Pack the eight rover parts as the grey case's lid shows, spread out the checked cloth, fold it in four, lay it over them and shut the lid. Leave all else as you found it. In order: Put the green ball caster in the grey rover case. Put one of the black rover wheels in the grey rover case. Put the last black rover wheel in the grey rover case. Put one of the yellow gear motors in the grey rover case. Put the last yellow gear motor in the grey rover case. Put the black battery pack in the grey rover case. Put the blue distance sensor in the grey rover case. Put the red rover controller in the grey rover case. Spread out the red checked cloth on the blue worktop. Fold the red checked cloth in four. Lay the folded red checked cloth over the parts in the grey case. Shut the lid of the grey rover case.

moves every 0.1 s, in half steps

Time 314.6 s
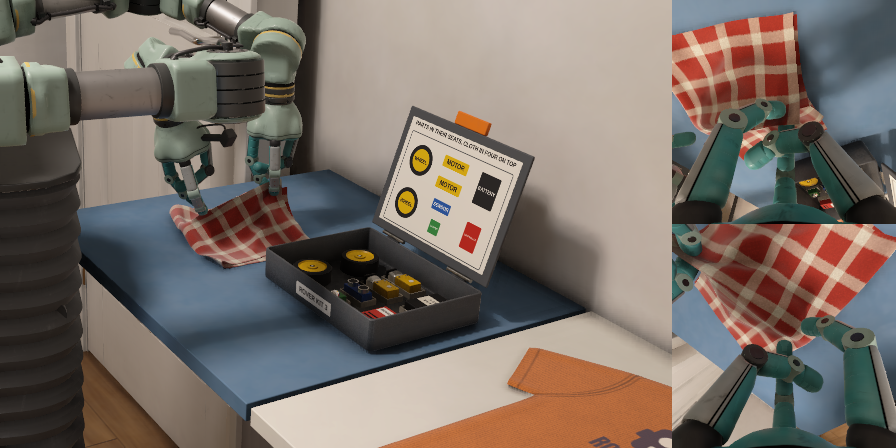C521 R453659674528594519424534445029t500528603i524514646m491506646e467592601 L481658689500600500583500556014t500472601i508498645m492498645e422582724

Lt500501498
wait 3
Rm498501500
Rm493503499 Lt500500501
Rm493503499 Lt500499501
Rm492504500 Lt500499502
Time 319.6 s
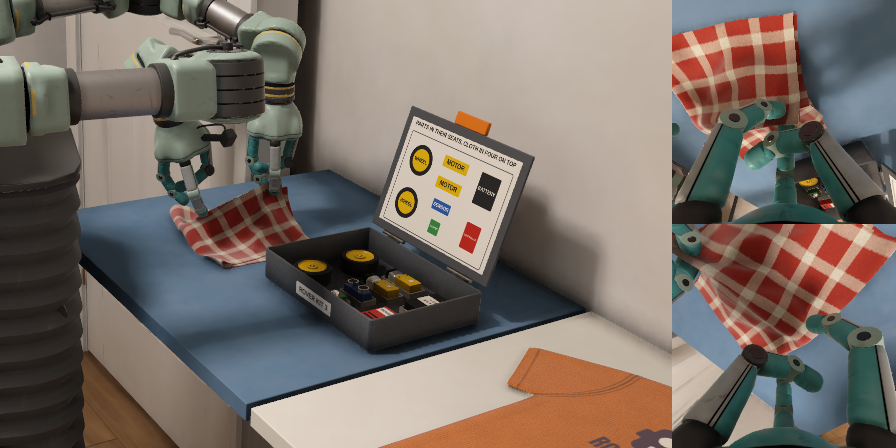C521 R453659674528594519424534445048t500528603i529517646m470517647e467592601 L481658689500600500583500556014t500472602i508498645m492499644e422582724

Lt500501498
hold
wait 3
Lt500500501
R499498498 Lt500499501
R506506498500504500500 Lt500499502
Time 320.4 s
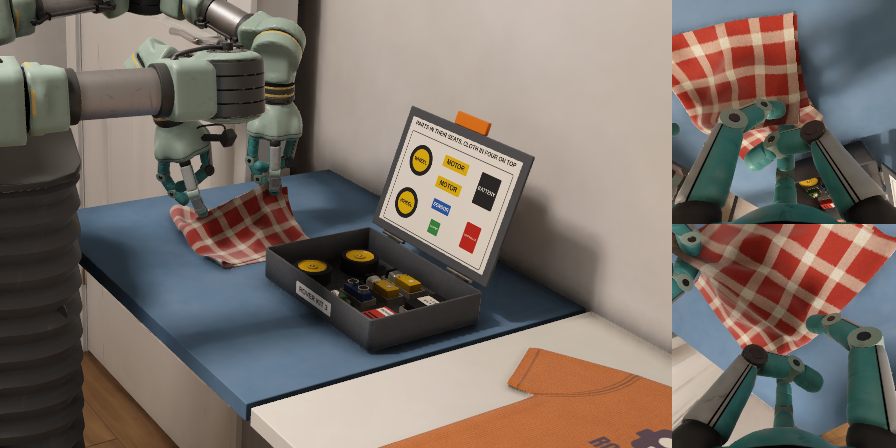C521 R453659674528594519424534445048t500528603i529517646m470517647e467592601 L481658689500600500583500556013t500472600i508498645m492499644e422582724

R512516499501508502500 Lt500499502
R519526499501510502500
R520532500502512503500 Lt500501498
R516532498
R509530498
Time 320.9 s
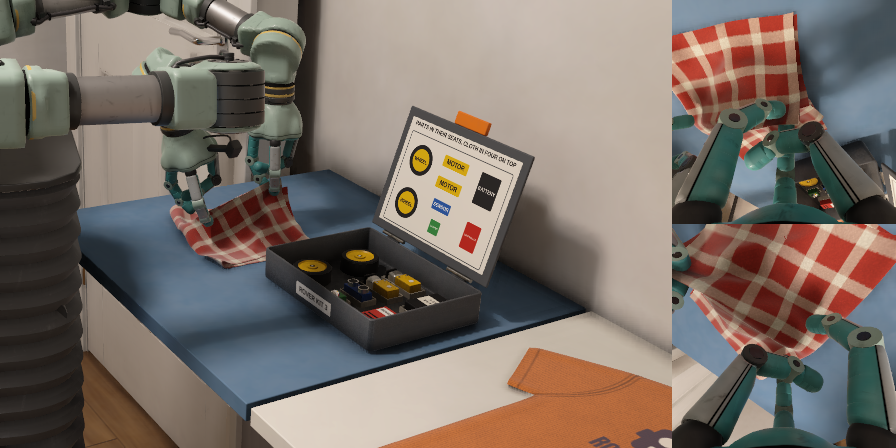C521 R456664674528594518420534450048t500528603i529517646m470517647e467596600 L481658689500600500583500556014t500472600i508498645m492499644e422582724

R503528498
R500526497
R499524498
R499522498 Lt500499501
Lt500499502
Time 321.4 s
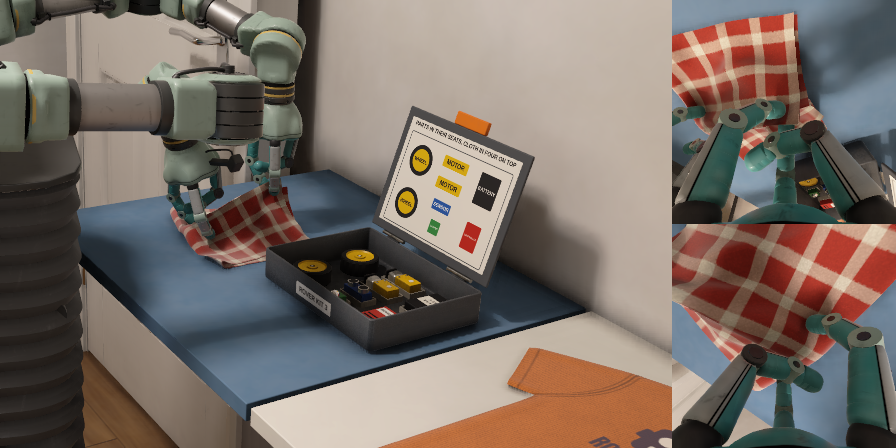C521 R457669674528594519420534451048t500528603i529517646m470517647e467600600 L481658689500600500583500556013t500472600i508498645m492499644e422582724

Lt500499502
hold
R498498497 Lt500501498
hold
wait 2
R500500497
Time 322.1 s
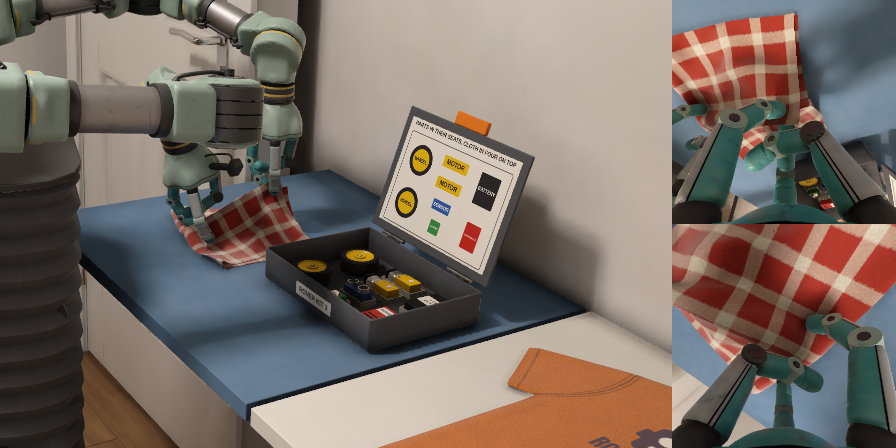C521 R457670674528594519420534451048t500528603i529517646m470517647e467600600 L481658689500600500583500556013t500473600i508498645m492499644e422582724

R499502498 Lt500500501
Lt500499501
R499500498 Lt500499502
Lt500499502
hold
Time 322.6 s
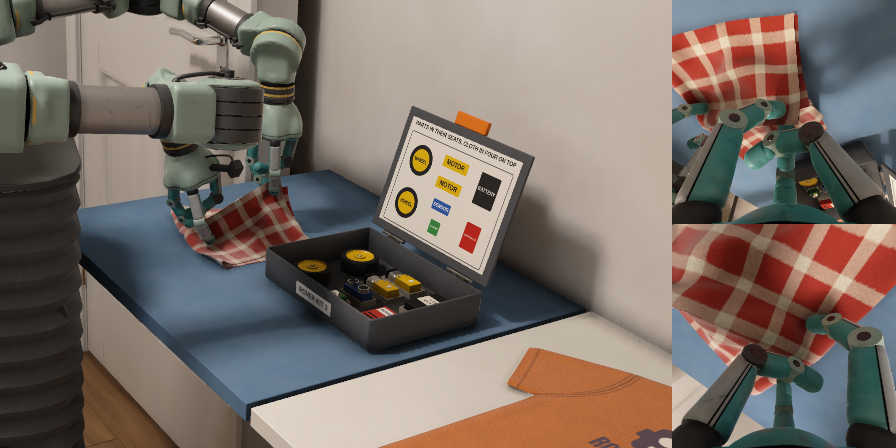C521 R457671674528594519420534451048t500528603i529517646m470517646e467601600 L481658689500600500583500556014t500472602i508498645m492499644e422582724

Lt500501498
hold
Ri491495500m508496500
Ri493496502m507496502
Ri493496501m508496501
Ri491495500m509495500
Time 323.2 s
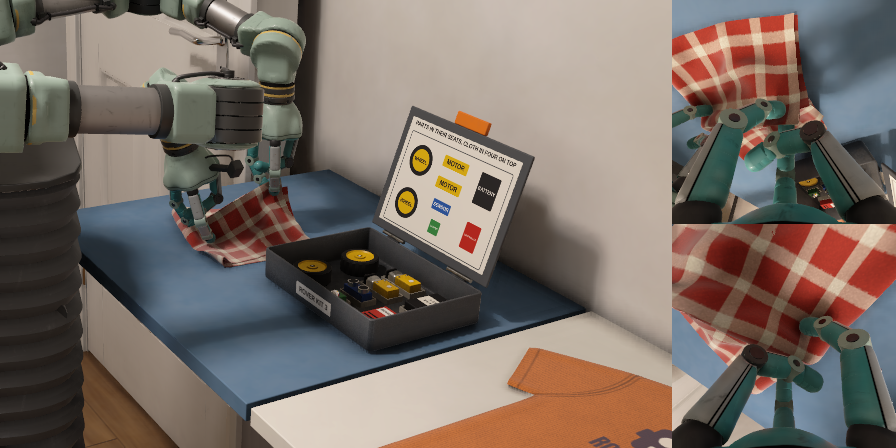C521 R457671674528594519420534451038t500528603i522513648m477513648e467601600 L481658689500600500583500556013t500473600i508498645m492499644e422582724

Ri490494498m511494498 Lt500499501
Ri489494498m511494498 Lt500499502
Ri489494497m511494497 Lt500499502
Ri489494496m511494496
Ri489494496m511494496 Lt500501498
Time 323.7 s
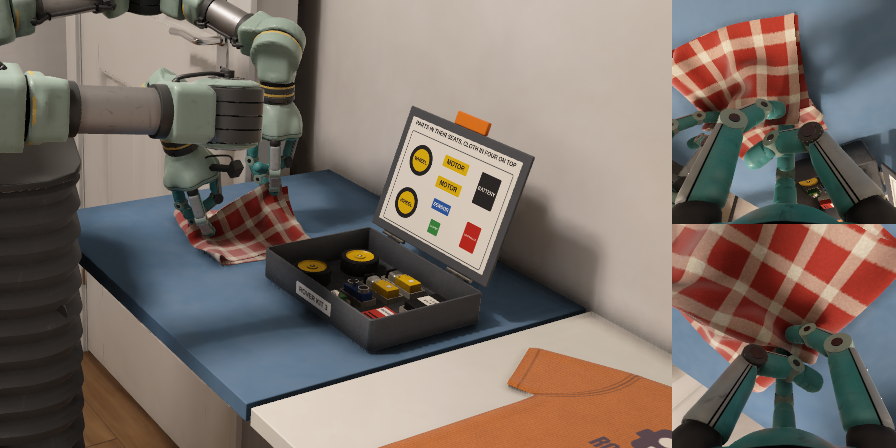C521 R457671674528594519420534451016t500528603i509505645m491505645e467601600 L481658689500600500583500556014t500472602i508498645m492499644e422582724

Ri492495496m508495496
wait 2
Rt500500498
Rt500499497 Lt500499501
hold
Rt500500499 Lt500499502
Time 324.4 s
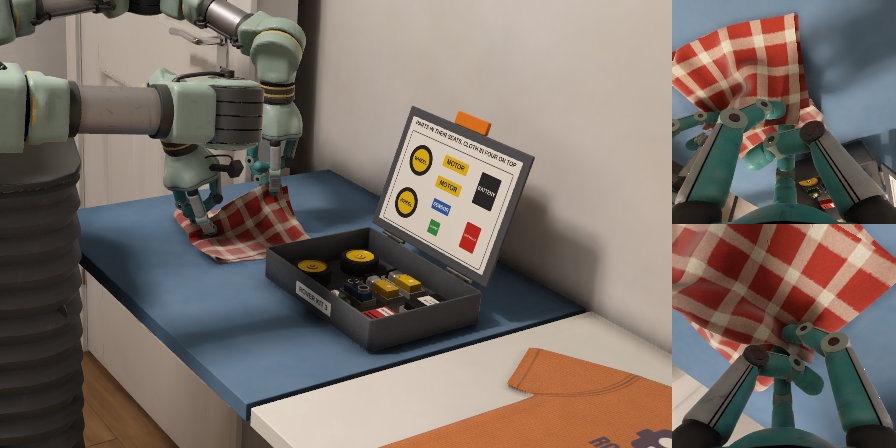C521 R457671674528594518420534451013t500527600i508502644m492502645e467601600 L481658689500600500583500556014t500472601i508498645m492499644e422582724

Lt500500502
hold
Rt500500501 Lt500501498
Rt500500502
hold
R498492497 L498494497
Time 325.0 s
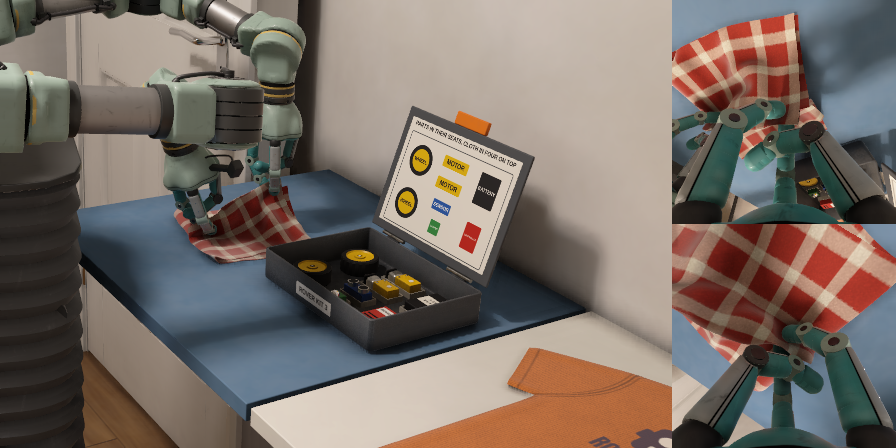C521 R457671674528594519420534451014t500528602i508502644m492502645e467601600 L481658689500600500583500556013t500473600i508498645m492499644e422582724

R498474497498500501500t500500498 L499484498500500503500
R496452495498500504500 L499470498
R495430494496500505500 L500456500498500504500t500499501
R494418492495498506500 L501448502498500504500t500499502
R494410492493498508500 L501444502498500504500t500499502
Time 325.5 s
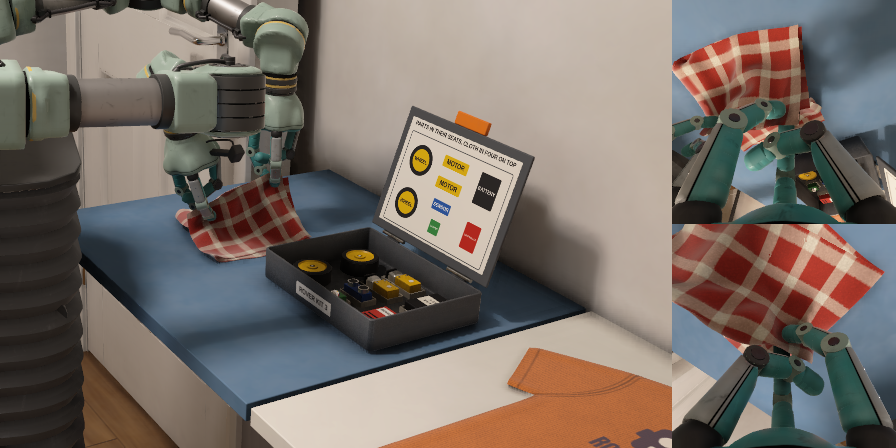C521 R456663674526595517419531450014t500528600i508502644m492502645e468595600 L481653689498600499583502556014t500472601i508498645m492499644e422579723

R494406492493498510500t500500501 L501442502498500504500
R496404491493498510500 L501442502496500505500t500501498
R499400488493496510500t500500502 L501438502495498504500
R504398482492488509500t500500502 L502434499495492504500
R513394471489478508500 L504428495496484501500
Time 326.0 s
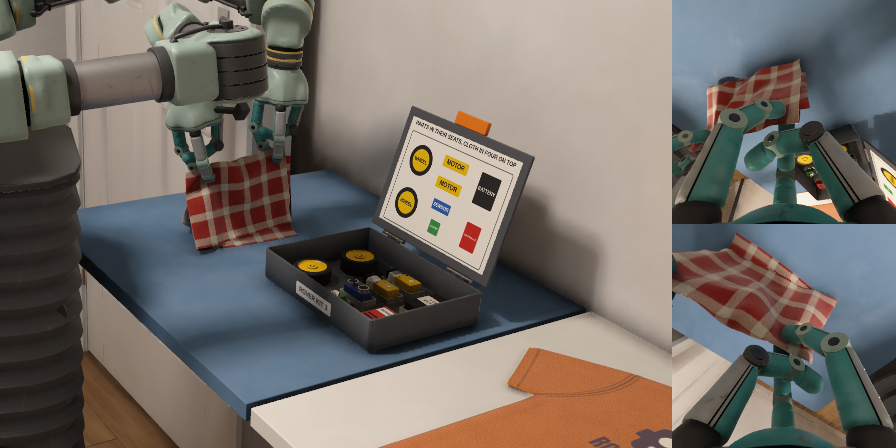C521 R456646672520597513419524447014t500528602i508502644m492502645e468583599 L482643690496600497583505556013t500473600i508498645m492499644e422573722

R532398452486462505500t500500498 L506422488493468498500
R551404435484448502500 L510422480494456495500t500500501
R571420418484436499500e518440417 L516428468491446492500t500499501
R587436409485430496500e520452406 L522442456493440490500t500499502
R598456400488428494500 L529456441493440488500t500499502
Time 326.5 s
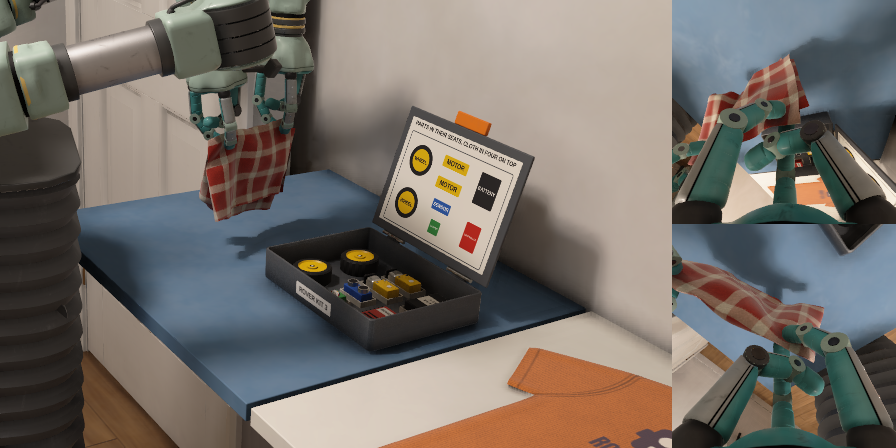C521 R465629661515598509439517422014t500528600i508502644m492502644e470570586 L485629686501600491565506576014t500472601i508498645m492499644e420567721

R606470397490428490500t500500501 L535472432495440486500
R612482395492430489500 L539482424495442486500t500501498
R616488397495432486500t500500502 L541488420496442488500
R618494401496434488500t500500502 L545492420498444487500
R623496407499436488500 L551494418501444487500
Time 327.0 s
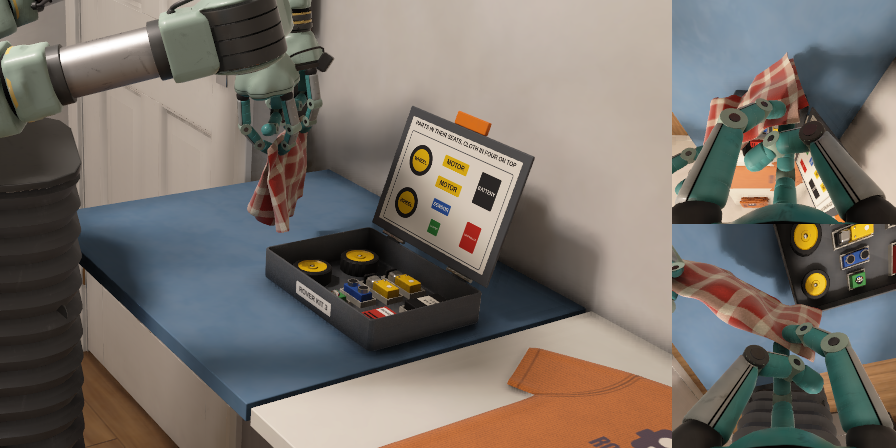C521 R486626642517598512480515403014t500528602i508502644m492501644e473566565 L492626673512599491533505594013t500473600i508498645m492499644e425567715

R625498413499438488500t500500498 L557498418501448487500
R626500422501440487500 L561500421502450486500t500500501
R628502428501442487500 L565502423502452486500t500499501
R629504435502444486500 L567504423503454488500t500499502
R631504438503446488500 L570506423503454488500t500499502
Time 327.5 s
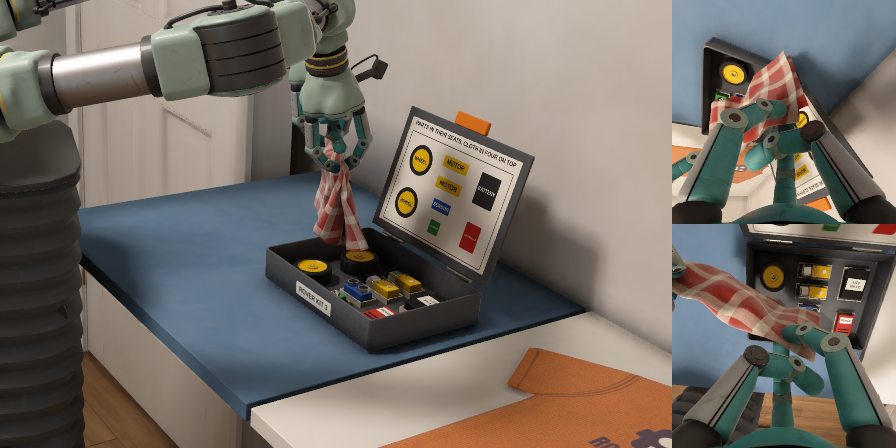C521 R510626628518597519519515403014t500528600i508502644m492501644e473569551 L504626659522598498501502600014t500472601i508499645m492499644e434568701

R629506439503448488500t500500501 L570506426506456488500
R624504443503450488500 L567504429506456488500t500501498
R614504449503454488500t500500502 L561504435504460489500
R595502457502460489500t500500502 L551502445503466490500
R571502468501468492500 L539502459504474492500
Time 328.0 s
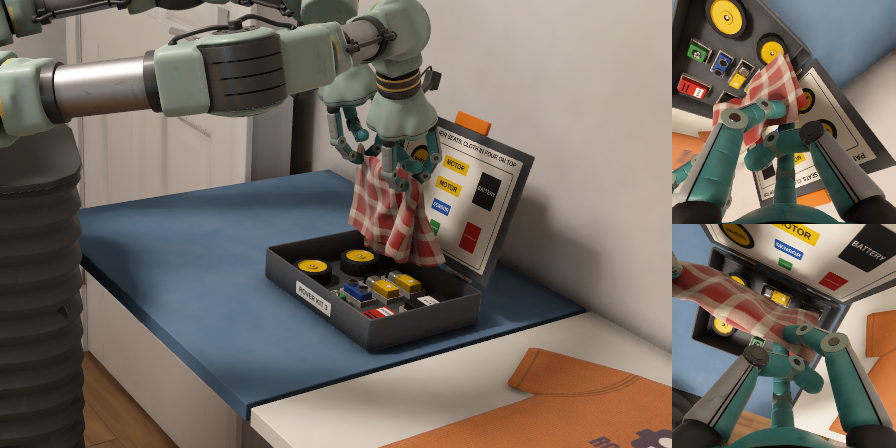C521 R533628617517595526549515414014t500528602i508502644m492501644e474574550 L517628646527596508474499597013t500473600i508499645m492499644e441571679

R543498481t500500498 L522500476
L509498488502492496500
R506496498500496497500 Lt500499501
Lt500499502
Lt500499502
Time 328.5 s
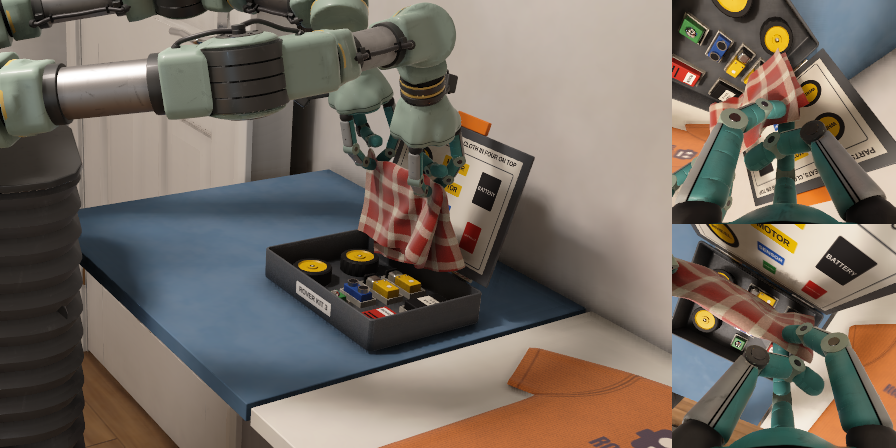C521 R539628615517594528557514419014t500528600i508502644m492501644e475575552 L521628643529595511467499594014t500472601i508499645m492499644e443572672

Rt500500501
Lt500500498
Rt500500502 Lt500501498
R494496502t500500502 L494498505
R494496505
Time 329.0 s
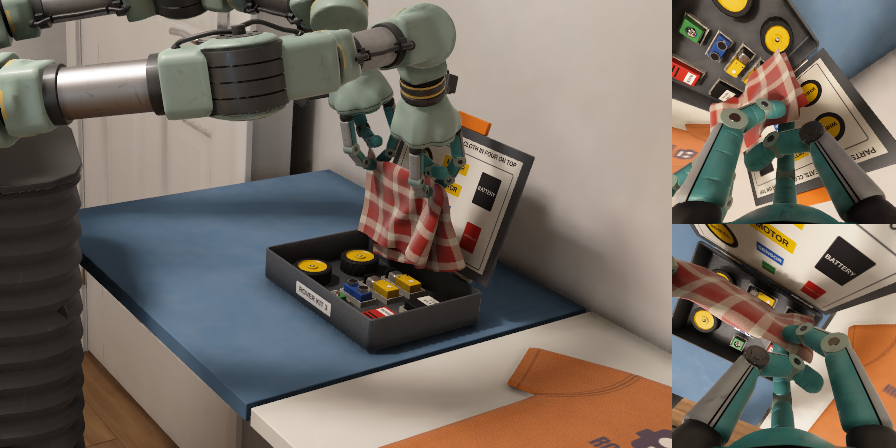C521 R539628615517594528557514419014t500528602i508502644m492501644e475575552 L521628642529595511467499595013t500472600i508499645m492499644e443572672

Rt500500498
hold
L495496504t500499501
Lt500499502
Lt500499502
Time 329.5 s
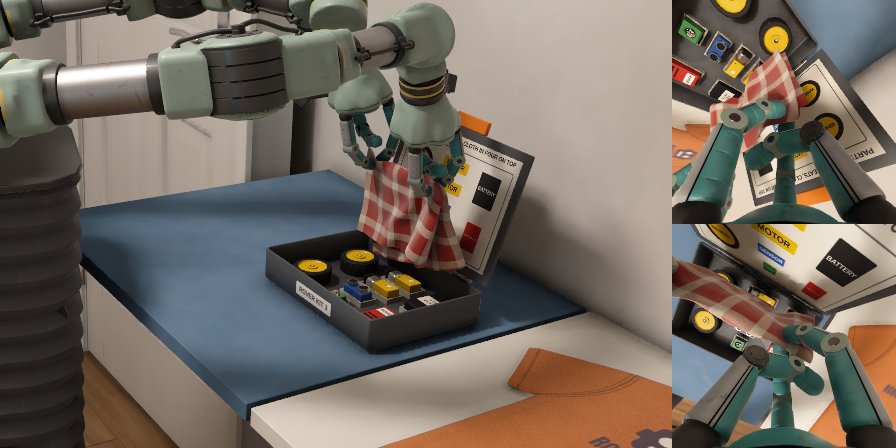C521 R539628615517594528557514419014t500528600i508502644m492501644e475575552 L520628643529595511467499595014t500472601i508499645m492499644e442572673

Rt500500501
Lt500501498
Rt500500502
Rt500500502
hold
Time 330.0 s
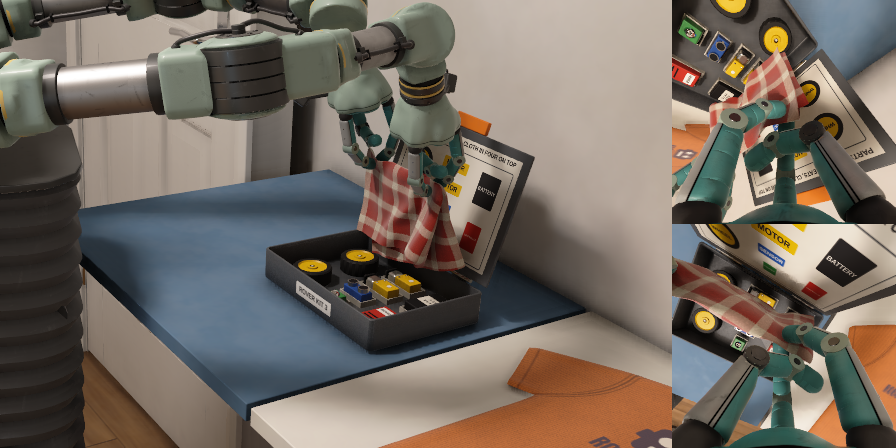C521 R539628615517594528557514419014t500528602i508502644m492501644e475575552 L520628643529595511467499595013t500473600i508499645m492499644e442572673

Rt500500498
Lt500500501
hold
Lt500499502
Lt500499502
Rt500500501
Lt500500498
R497498502t500500502 L497500502t500501497
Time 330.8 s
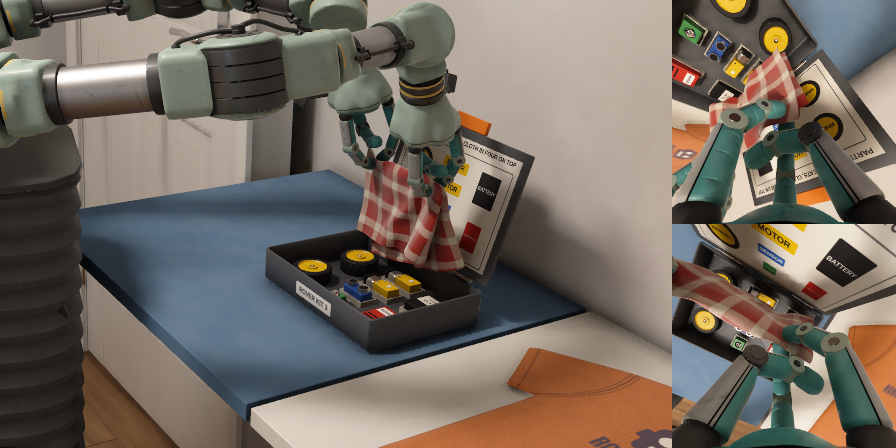C521 R539628615517594528557514419014t500528601i508502644m492501644e475575552 L520628643529595511467499595014t500472601i508499645m492499644e442572673

R505508506t500500502 L506510508t500501498
R516522515502500499500t500500501 L516522515
R527536523t500500498 L527536523500500497500
R532546526t500499497 L532544526502500496500t500500501
R517552517500500497500 L517552517
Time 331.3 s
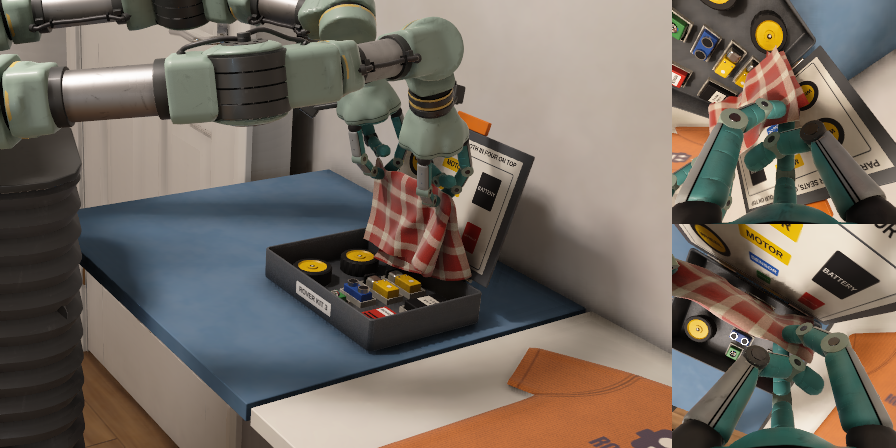C521 R543633618517594529557514419014t500528600i508502644m492501644e476578557 L525633646529595511467499595013t500472600i508499645m492499644e443576671

R500556503502500496500 L498554504502500496500t500499502
R477556485 L473556487502500496500t500499502
R461554474504500495500t500500501 L459554475502500496500
R450554470 L450554470502500496500t500500498
R446552468502500496500t500501502 L447554469502500496500t500501497
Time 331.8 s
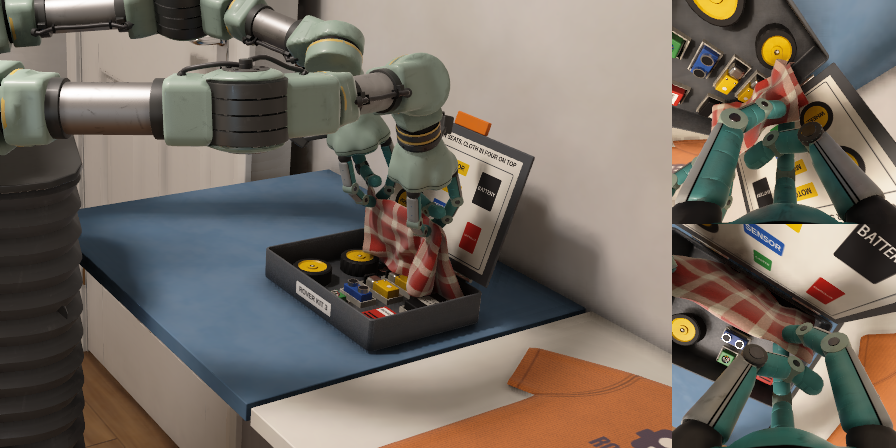C521 R539644615520593530558514419013t500527600i508502644m492501644e476584550 L521644643532594513467498594014t500472601i508499645m492499644e444580675

R445552469502500496500t500501502 L446552468502500496500t500501498
R445554469502500496500 L446552468502500496500
R445552469t500500498 L446552468
R445552466503500498500 L445552466500500497500t500500501
R448550466503500498500 L447550469500500497500
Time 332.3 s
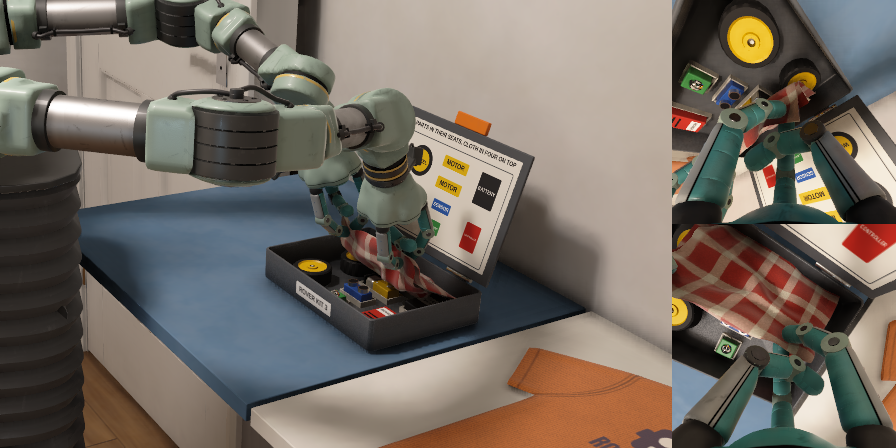C521 R529654609522592531558513419014t500528600i508502644m492501644e474589536 L511654637534593514467498594013t500472600i508499645m492499644e444584679

R450546470 L450546470502500496500t500499502
R454538472 L454540474e502514493
R458530476t500500501 L458532476e503510490
R462522478t500500502 L462522478t500501498e503508490
R465518479 L465518479
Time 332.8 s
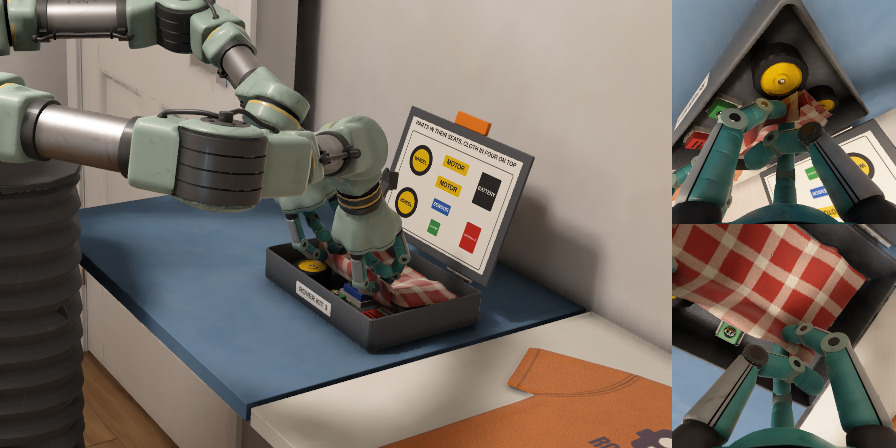C521 R522661604523592532558514420014t500528601i508502644m492501644e471593527 L504661632535592515467497594014t500472601i508499645m492499644e444586679

R474512485t500500502 L474512485
L483506490
Rt500500498
hold
Lt500499501
Lt500499502
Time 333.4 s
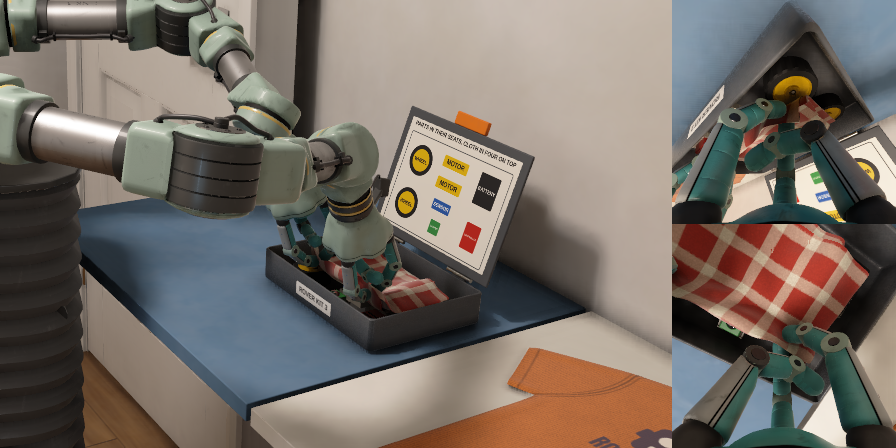C521 R519663603523592532558514420014t500528600i508502644m492501644e470594525 L501663630535592515467497594013t500472600i508499645m492499644e444587678

Lt500499502
Rt500500501
R494496502 L495498504t500500498
R492496503t500500502 L491498504t500501498
R489496506t500500502 L489498506t500501498
R489498506 L488496507
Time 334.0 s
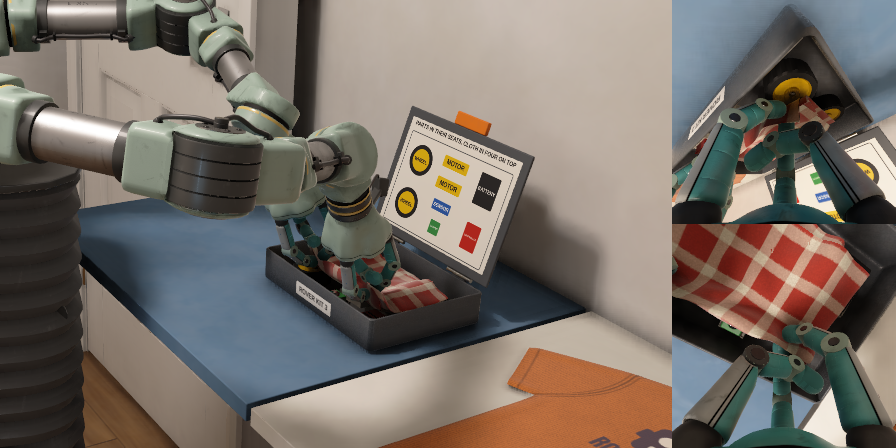C521 R519663603523592532558514420014t500528602i508502644m492501644e470594525 L501663631535592515467497594013t500472600i508499645m492499644e444587679

R489498506t500500498
Lt500500501
hold
Lt500499502
Lt500499502
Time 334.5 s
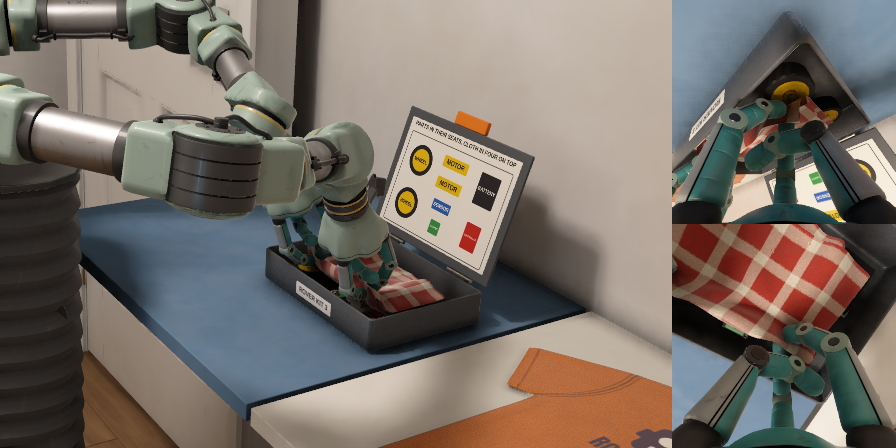C521 R518663603523592532558514420014t500528600i508502644m492501644e470594525 L500663631535592515467497594013t500472601i508499645m492499644e444587679

Rt500500501
Lt500500498i499497502m495494502
Rt500500502 Lm494494500
Rt500500502 Lt500501498m494494500
Li499500500m493495500
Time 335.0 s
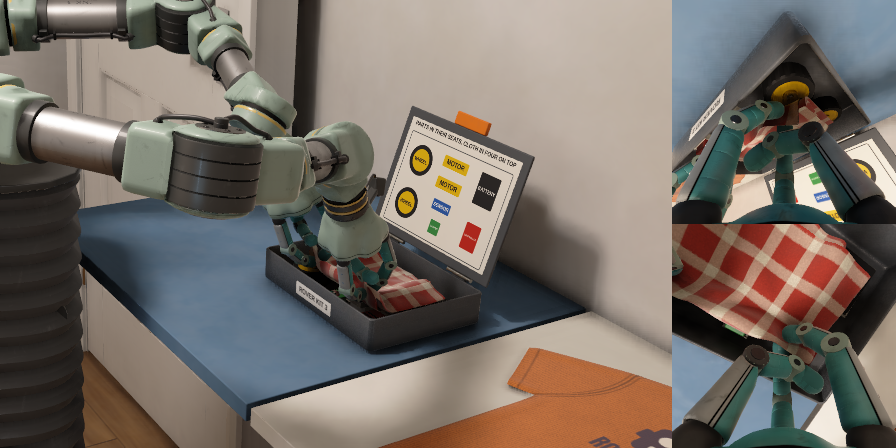C521 R518663603523592532558514420014t500528602i508502644m492501644e470594525 L500663631535592515467497594018t500472600i508496647m487494645e444586680

Rt500500498 Lm491494501
Lt500500501m490494502
Lm491494501
Lt500499502m494496501
hold
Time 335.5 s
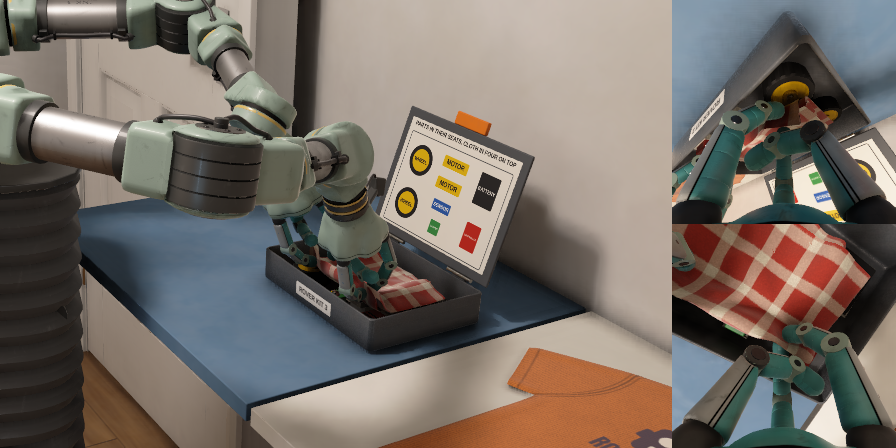C521 R518663603523592532558514420014t500528600i508502644m492501644e470594525 L500663631535592515467497594027t500472601i507496647m476486646e444586680

Rt500500501 Lt500500502
Lt500500501
Rt500500502
Rt500500502
hold
Rt500500498
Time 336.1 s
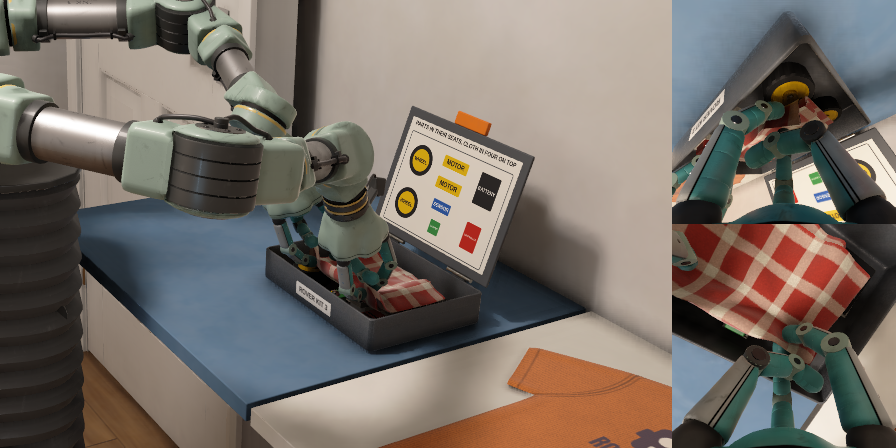C521 R518663603523592532558514420014t500528602i508502644m492501644e470594525 L500663631535592515467497594028t500472603i507496647m474485647e444586680

Rt500499497i506506502m501503502
Ri506506500
Ri506506500
Ri507506500
Rt500500501i509506501
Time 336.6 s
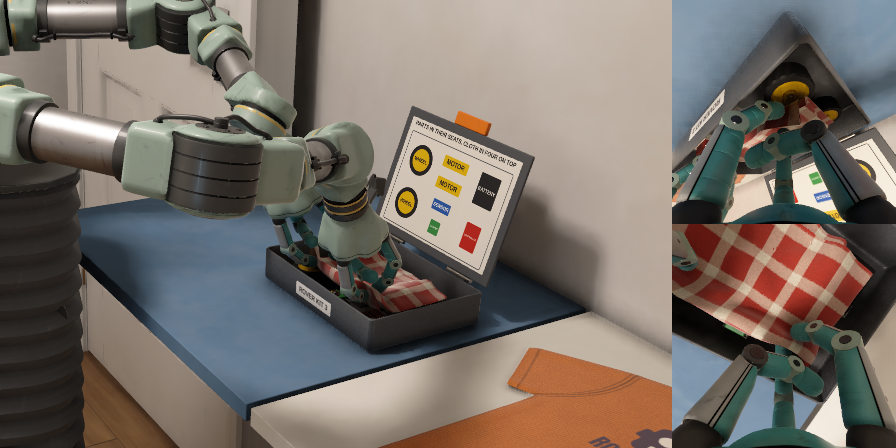C521 R518663603523592532558514420020t500527599i516509645m493504646e470594525 L500663631535592515467497594028t500472603i507496647m474485647e444586680

Rt500501502i510506502
Ri509505501
Rt500501502i506503501
hold
hold
R489490496 L489492496
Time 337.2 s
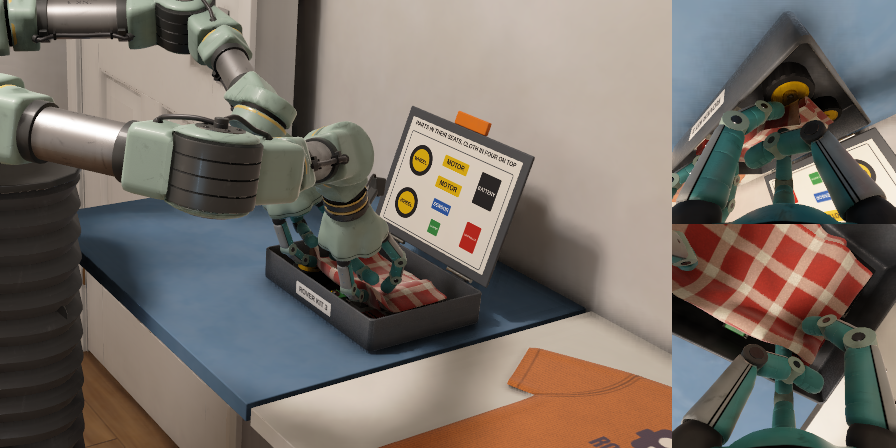C521 R518663603523592532558514420028t500529602i526515647m493504646e470594525 L500663631535592515467497594028t500472603i507496647m474485647e444586679

R483484490 L481484491
R475478486 L475478486
R473474483 L471474484
R471466484 L472464486
R475456486 L475452486
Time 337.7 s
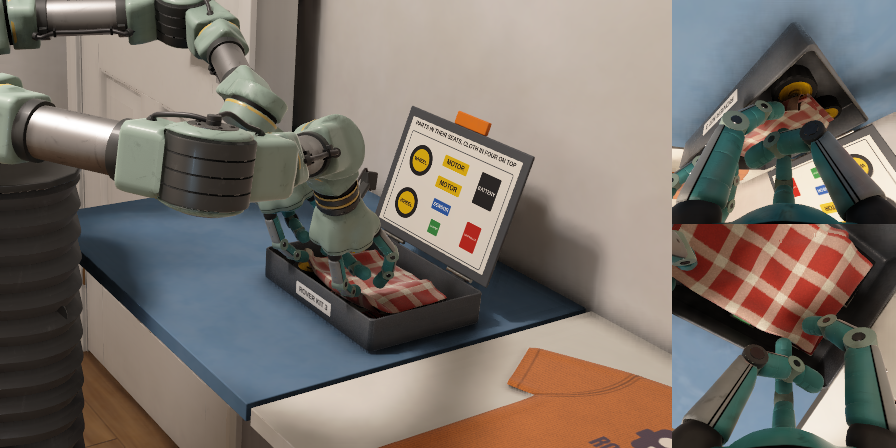C521 R514660601523592532558514420029t500529602i526515647m493504646e468592521 L496660629535592515467497594028t500472603i507496647m474485647e444584679

R481438491 L483436490
R490422497499500498500 L487424499498502501500
R501410512499500496500 L481422524497514502500
R512402526498502491500 L468428551495530506500
R523396545497504485500 L452442583493550508500
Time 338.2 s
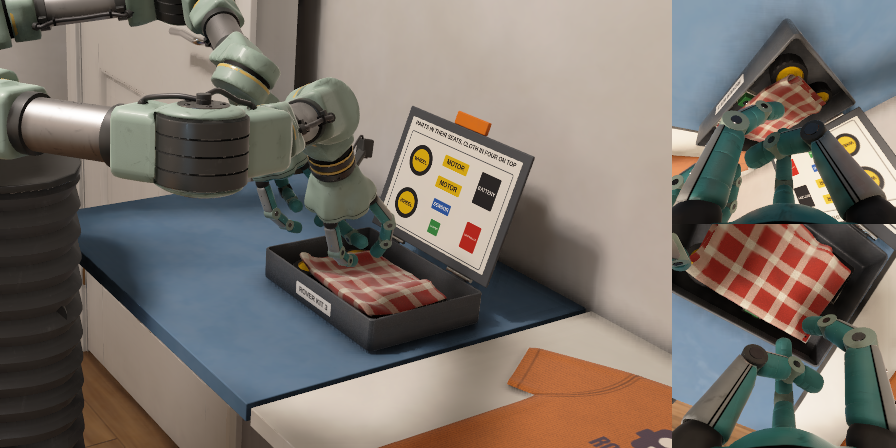C521 R513647601524591532558513419028t500528602i526515647m493504646e467585520 L493647630535593512472498596028t500472603i507496647m474485647e441575684

R531392559496506481500 L441452606490562510500
R535392568495506476500 L434458616488570511500
R535396568497506475500 L434462616488570511500
R531410559497504480500 L441468598490562510500
R526426545498504484500 L453474577493550508500
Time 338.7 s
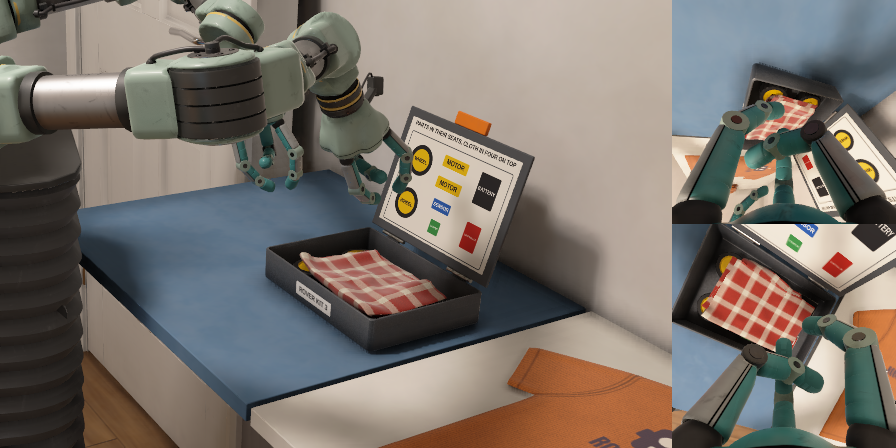C521 R520628612537588529556503417029t500529602i526515647m493504646e470575530 L482640649529595492513504599028t500472603i507496647m474485647e428572713

R516450528499502488500 L468482548496534505500
L483488527
L493494510498508501500
hold
hold
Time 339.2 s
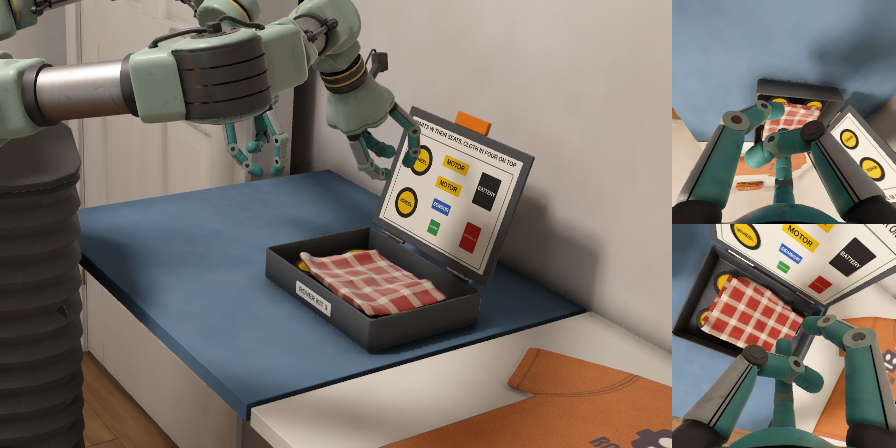C521 R523622616542586528555500417029t500529602i526515647m493504646e471571534 L479638655526596486527507596028t500472603i507496647m474485647e423572720

hold
hold
hold
R498498501
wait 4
Rm493504500
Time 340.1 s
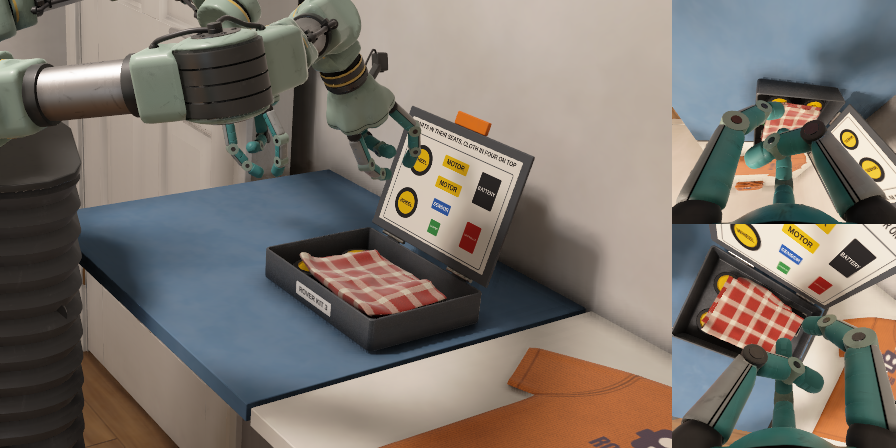C521 R523622616542586528556500417029t500529602i526515647m493504646e471571534 L479638655526596486527507596028t500472603i507496647m474485647e423573720

hold
hold
Rm493504499
Rm492505500
Rm492505500
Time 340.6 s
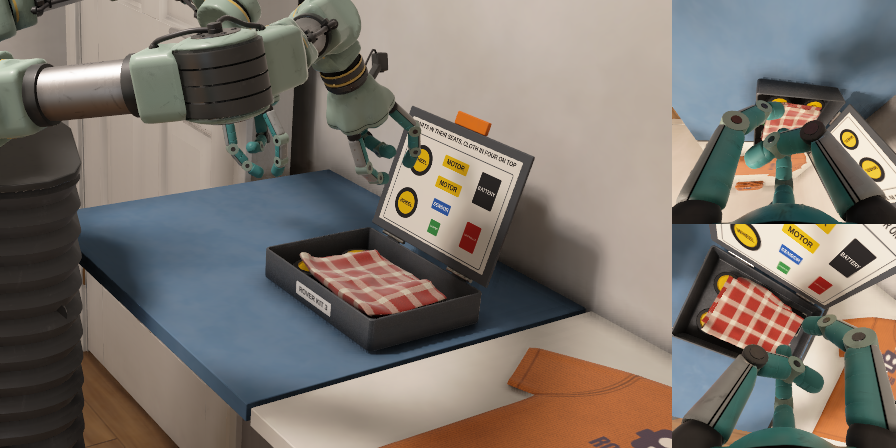C521 R523622616542586528556500417036t500529602i526515647m483509645e471571534 L479638655526596486527507596028t500472603i507496647m474485647e423573720

Rm491506501
Rm493504501
hold
hold
hold
R508488514500502497500
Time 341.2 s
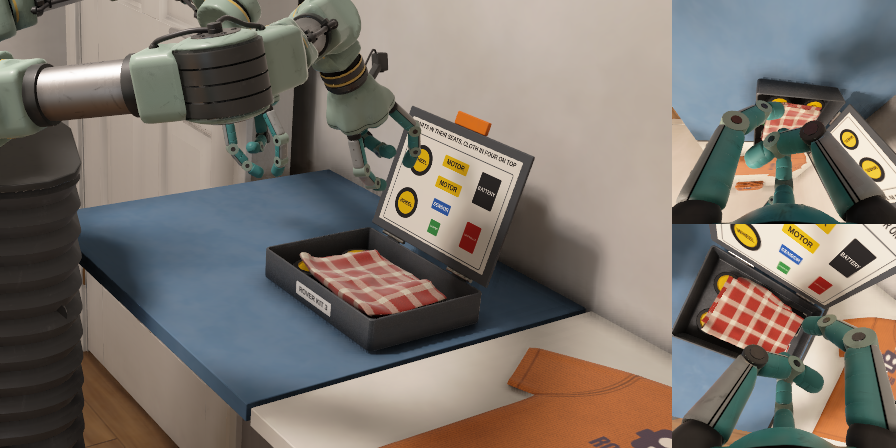C521 R523622616542586528556500417043t500529602i526515647m474515647e471571534 L479638655526596486527507596028t500472603i507496647m474485647e423573720

R521476532501502494500
R540462558500504490500 L498498501
R555450574501504487500
R566440590500506483500
R571436597501506482500
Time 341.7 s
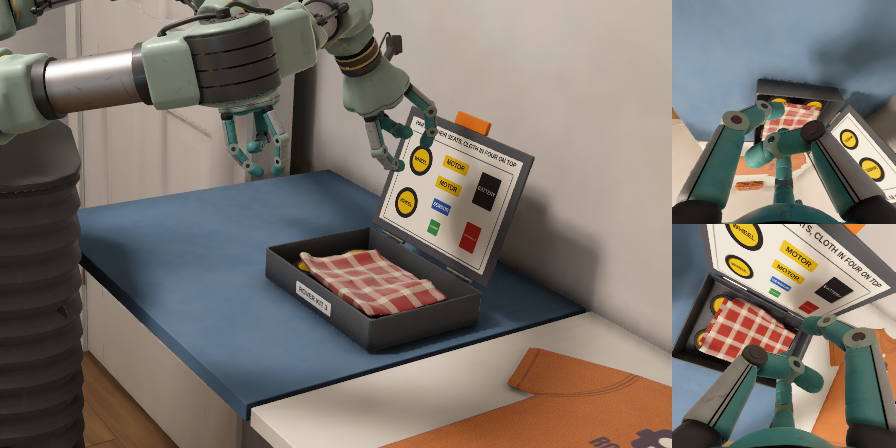C521 R531616625547584527554497416043t500528602i526515647m474515647e473569545 L479638655526596486527507596028t500472603i507496647m474485647e423573720

R572434598502506479500
R570438595503506480500
R566456583501506484500
R564478570
R560500555498502497500
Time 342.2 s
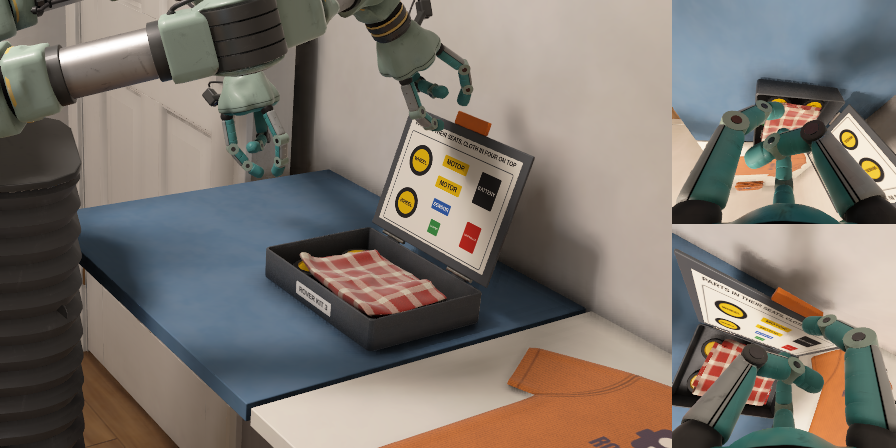C521 R545606642556579525550492414043t500529602i526515647m474515647e473566568 L479638656526596486527507596028t500472603i507496647m474485647e423573720

R556514543498500501500
R544524532498500504500
R532530523496500505500
R516532511495500506500
R501534502495500506500
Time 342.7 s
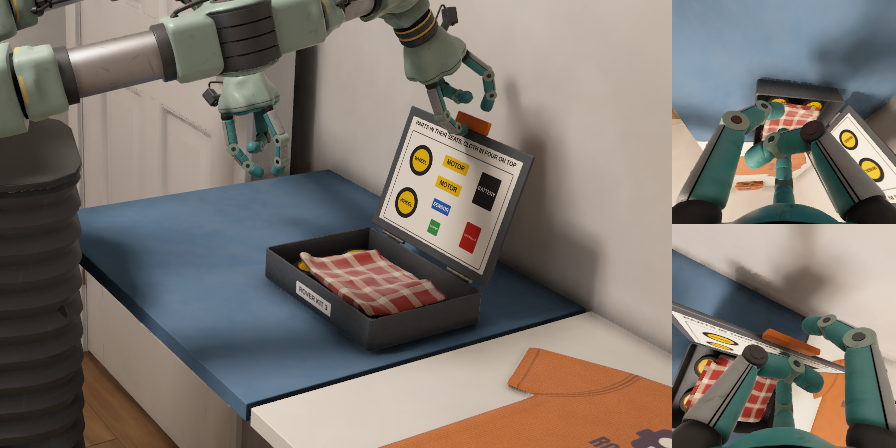C521 R554611649554581524550492414043t500529602i526515647m474515647e471572586 L479638656526596486527507596028t500472603i507496647m474485647e423573720

R494532495495500506500
R490530493495500506500
R491524494m501500500
hold
Rm502501499
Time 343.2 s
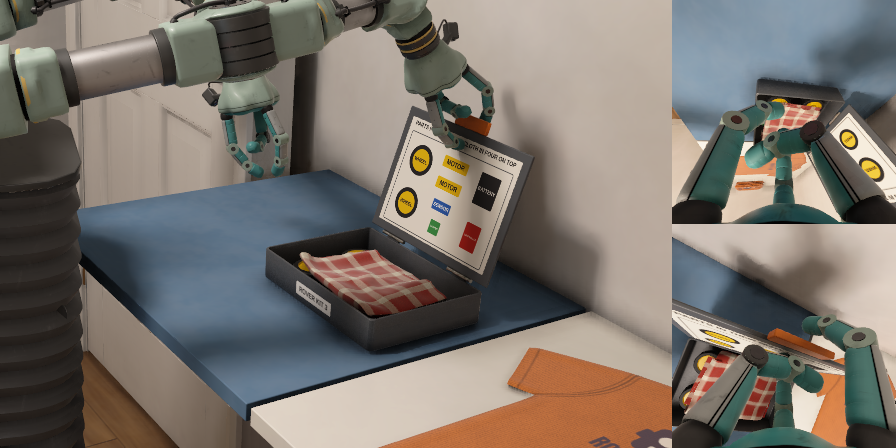C521 R553616648551583521550491414043t500528602i526515647m473515647e470574588 L479638656526596486527507596028t500472603i507496647m474485647e423573720

R495500496
Rm502500499
Rm502499500
R494496495m502499501 L494496499
R487492489500500503500m501499501 L482494509500504500500
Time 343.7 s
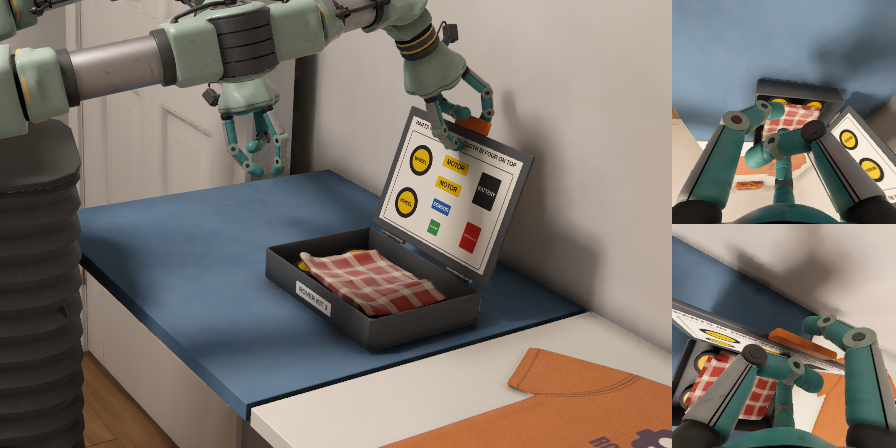C521 R553616648551584521550491414043t500529602i526515647m474515646e471574588 L479638656526596486527507596028t500472603i507496647m474485647e423573720

R476488481500498507500m501499501 L464490522499510498500e471492529
R463482473500498510500m500499501 L446488535499516496500
R451478464501496512500m499500500 L432484543499520496500
R442476458501496514500 L424484546499522496500
R437476452502494516500i500501500 L426482547498522497500
